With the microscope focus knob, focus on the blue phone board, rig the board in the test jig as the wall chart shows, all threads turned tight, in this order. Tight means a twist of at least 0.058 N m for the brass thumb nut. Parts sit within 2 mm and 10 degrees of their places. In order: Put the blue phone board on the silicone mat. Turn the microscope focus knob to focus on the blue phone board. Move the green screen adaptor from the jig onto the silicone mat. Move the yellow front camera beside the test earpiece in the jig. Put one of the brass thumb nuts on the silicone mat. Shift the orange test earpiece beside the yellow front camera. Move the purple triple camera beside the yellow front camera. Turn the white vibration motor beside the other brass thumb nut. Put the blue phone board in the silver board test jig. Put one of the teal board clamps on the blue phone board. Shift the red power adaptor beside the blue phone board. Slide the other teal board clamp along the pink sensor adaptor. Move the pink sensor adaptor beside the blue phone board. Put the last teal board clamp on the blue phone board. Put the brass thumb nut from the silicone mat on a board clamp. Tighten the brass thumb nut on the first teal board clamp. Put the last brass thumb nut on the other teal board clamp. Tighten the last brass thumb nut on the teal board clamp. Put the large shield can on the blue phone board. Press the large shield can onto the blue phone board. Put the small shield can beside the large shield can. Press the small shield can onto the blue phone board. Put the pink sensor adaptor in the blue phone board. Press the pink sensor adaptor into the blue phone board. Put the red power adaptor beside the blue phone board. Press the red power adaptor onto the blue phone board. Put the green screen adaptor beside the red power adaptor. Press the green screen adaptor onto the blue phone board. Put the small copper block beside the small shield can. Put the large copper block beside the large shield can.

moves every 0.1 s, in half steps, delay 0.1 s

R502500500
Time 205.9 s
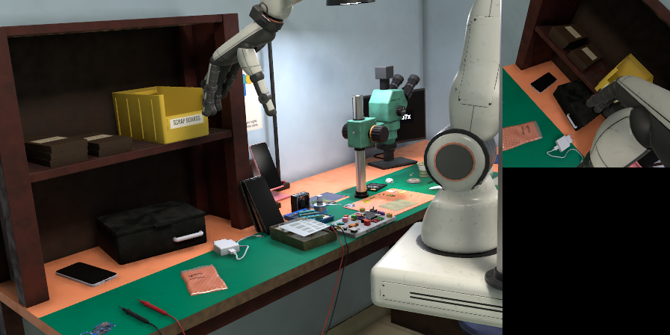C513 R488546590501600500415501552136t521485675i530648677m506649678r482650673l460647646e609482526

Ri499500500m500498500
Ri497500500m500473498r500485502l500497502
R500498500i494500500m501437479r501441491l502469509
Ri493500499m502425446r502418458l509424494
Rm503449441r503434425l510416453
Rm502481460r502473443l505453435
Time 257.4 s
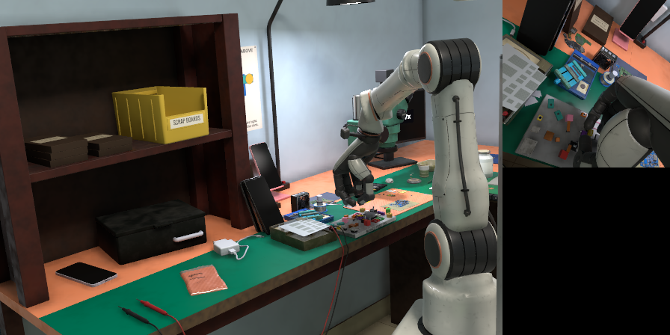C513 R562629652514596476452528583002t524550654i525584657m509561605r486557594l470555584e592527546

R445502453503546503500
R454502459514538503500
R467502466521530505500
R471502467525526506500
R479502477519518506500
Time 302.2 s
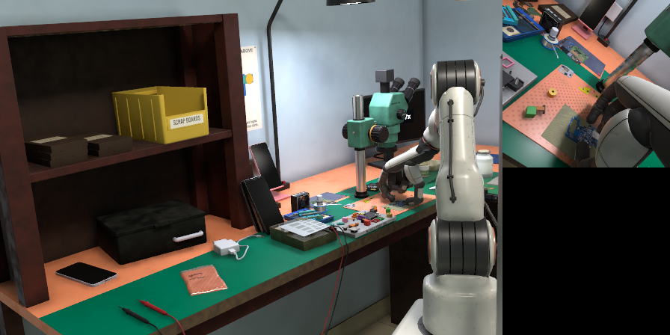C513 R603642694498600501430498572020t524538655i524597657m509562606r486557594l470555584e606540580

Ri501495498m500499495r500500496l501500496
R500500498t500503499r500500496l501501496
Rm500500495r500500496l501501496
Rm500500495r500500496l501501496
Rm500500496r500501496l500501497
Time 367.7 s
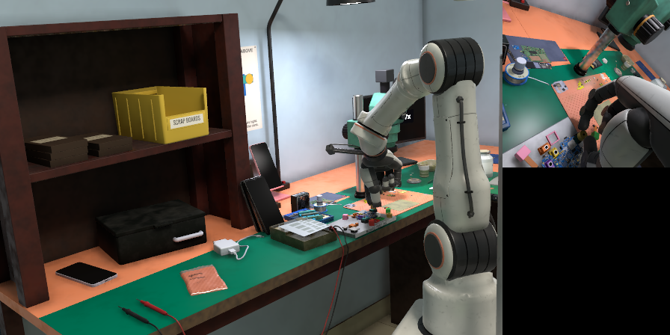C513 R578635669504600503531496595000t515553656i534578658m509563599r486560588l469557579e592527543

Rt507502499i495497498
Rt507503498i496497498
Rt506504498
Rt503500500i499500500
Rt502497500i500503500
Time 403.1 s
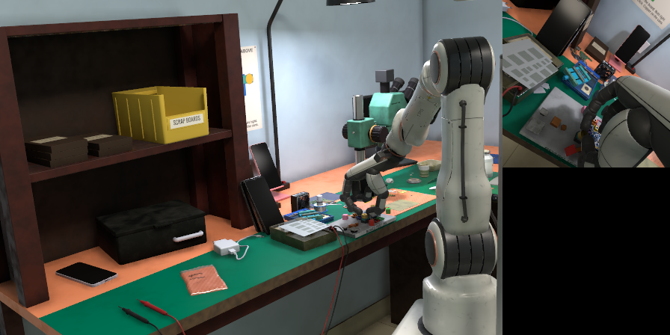C513 R568635650499600503434498575000t520552656i530580658m509564599r486559588l470558580e594526534

Ri498497498
Rt503499499i499501499
Rt501496500i499504500
Rt501495500i500505500
Rt496497500i503504500
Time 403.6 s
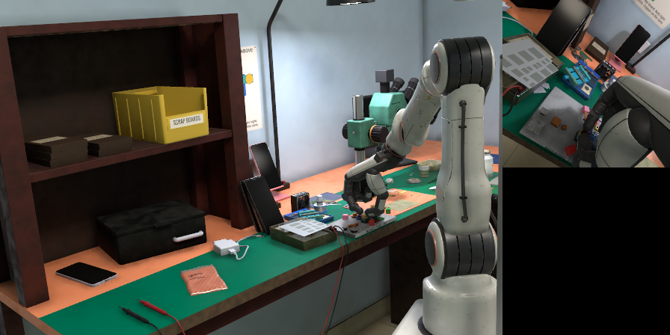C513 R568635650499600503433498575002t526550655i526582657m509564599r486559588l470558580e594526534

Rt491500500i509500500
Rt487504500i511496500
Rt489506500i510494500
Rt495506500i504494500
Rt502506499i499494499
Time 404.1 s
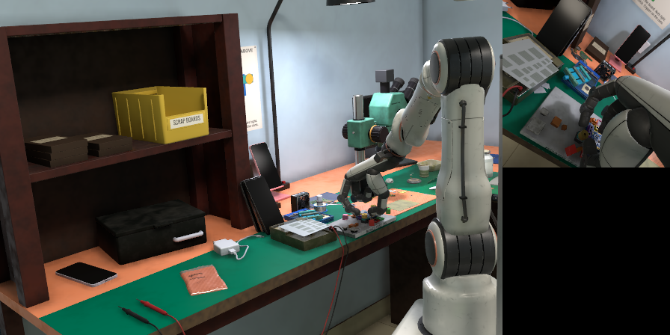C513 R568635650499600503433498575001t512551655i538582658m509564599r486559588l470558580e594526533

Rt505506499i496494498
Rt505504500i496496499
hold
Rt505503499i497498499
Rt506502498i496498498
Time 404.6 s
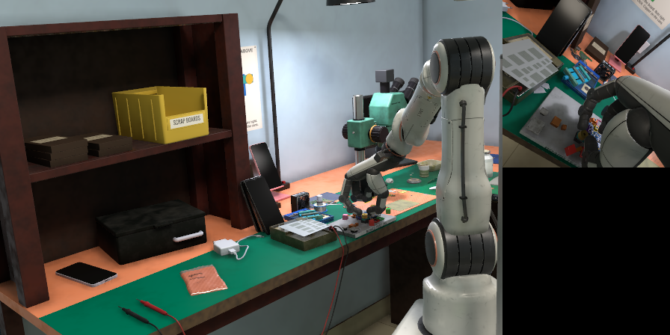C513 R568634650499600503433498575000t514555656i536577658m509564599r486559588l470558580e594526533

Rt507502498i495498498
Rt508502498i495498498
Rt507503498i495498498
Rt507503498i496497498
Rt506504498i497497498
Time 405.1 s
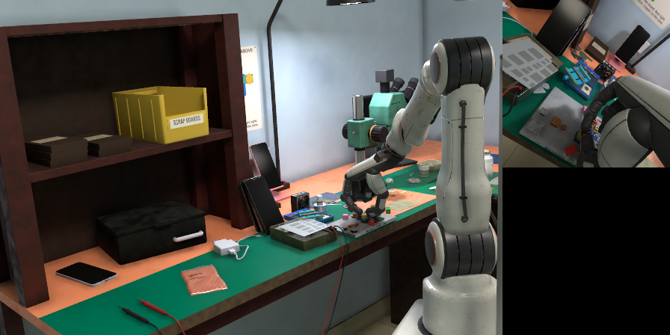C513 R568635650499600503433498575000t521552656i529580658m509564599r486559588l470558580e594526534

Rt504500499i499501499
Rt502497499i499503499
Rt501495500i499505500
Rt498496500i501504500
Rt493499500i507501500
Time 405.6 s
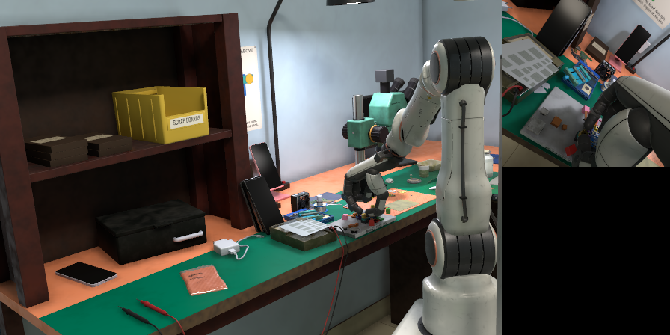C513 R568635650499600503433498575004t526549655i525584657m509564599r486559588l470558580e594526534

Rt488503500i511497500
Rt488506500i511494500
Rt493506500i506494500
Rt499506499i500495499
Rt504506499i497495499
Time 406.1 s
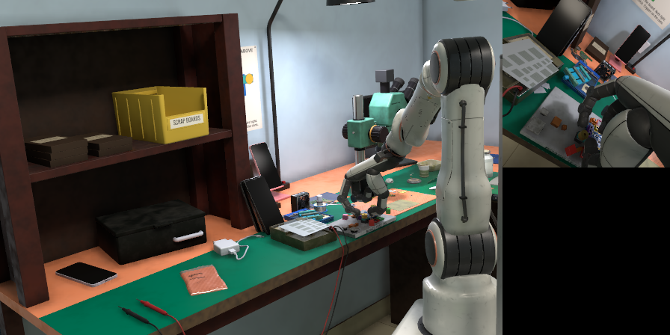C513 R568635650499600503433498575000t511552655i539580657m509564599r486559588l470558580e594526533

Rt505506499i496495499
Rt505503499
Ri497497499
Rt506502498i497498498
Rt507502498i496498498
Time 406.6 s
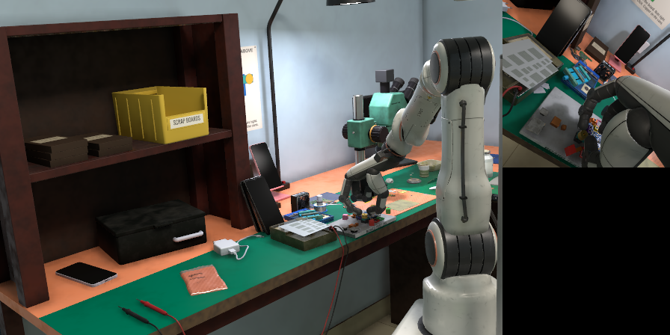C513 R568634650499600503434498575000t514554656i536577658m509564599r486559588l470558580e594526533

Rt508502498i495498498
Rt508503498i495498498
Rt507503498i495498498
Rt506503498i496497498
Rt505504498
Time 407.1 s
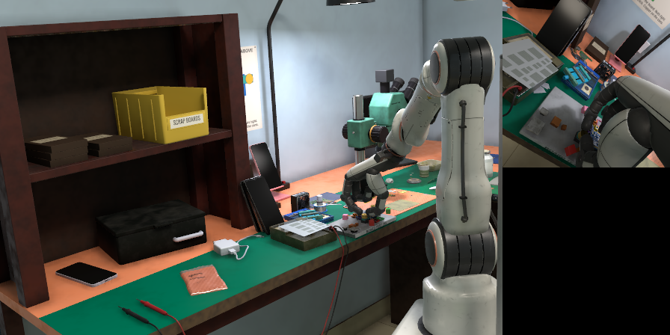C513 R568635650499600503433498575000t522552656i528580658m509564599r486559588l470558580e594526534

Rt503498500i499502500
Rt502496500i499505500
Rt500495500i500505500
R500500500t495497500i504503500
Rt490501500i510499500
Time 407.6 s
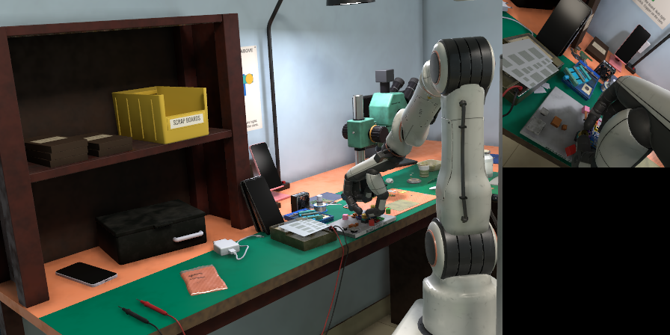C513 R568635650499600503433498575005t526548656i525585658m509564599r486559588l470558580e594526534

Rt487505500i512495500
Rt490507499i508494499
Rt497506499i503494499
Rt502506499i498494499
Rt505506499i496494499
